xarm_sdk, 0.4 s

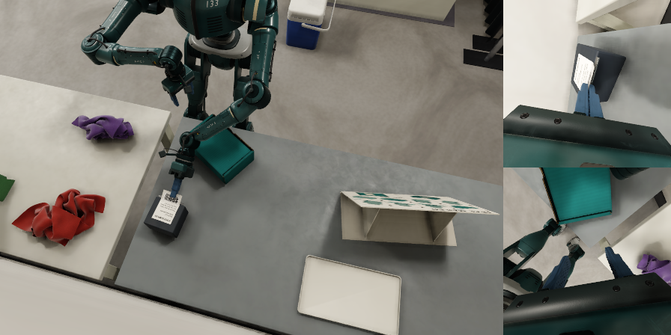R 359 0 222, 0 0 -100, 89 -45 0, 65. L 699 67 89, 91 -4 -42, -42 2 -91, 0. Base. Camera 1041 487 1289, -40 -13 -91, -29 96 -1
right.set_servo_cartesian([359.1, -0.3, 222.3, -179.9, -0.2, 63.0])
right.set_gripper_position(506)
left.set_servo_cartesian([699.0, 67.0, 89.4, -115.0, -0.1, -92.4])
left.set_gripper_position(2)
base.move(0.0, 0.0, 0.0)

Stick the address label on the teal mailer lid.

right.set_servo_cartesian([359.3, -0.1, 222.1, -179.9, -0.2, 63.0])
left.set_servo_cartesian([688.4, 67.2, 111.4, -115.3, -0.3, -92.3])
left.set_gripper_position(0)
